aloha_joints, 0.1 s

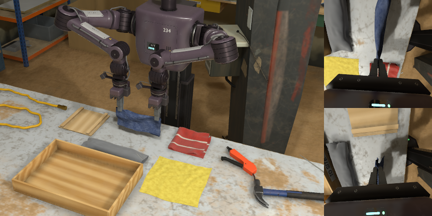R joints 106 32 -113 127 -70 2 91, 345 -97 132, 0 0 -100, -100 -4 0, 3. L joints 107 29 -114 128 -69 2 -81, 338 88 131, 1 0 -100, -100 -4 -1, 3. Torso joints 745. Base. Camera 1717 700 1114, -78 -34 -53, -41 91 3
[1.864, 0.510, -1.982, 2.229, -1.210, 0.034, -1.422, 0.03, 1.849, 0.550, -1.972, 2.215, -1.229, 0.035, 1.584, 0.03, 0.745, 0.000, 0.000, 0.000]

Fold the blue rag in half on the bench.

[1.813, 0.487, -2.008, 2.249, -1.193, -0.026, -1.387, 0.04, 1.800, 0.540, -2.000, 2.238, -1.209, -0.028, 1.602, 0.04, 0.746, 0.000, 0.000, 0.000]
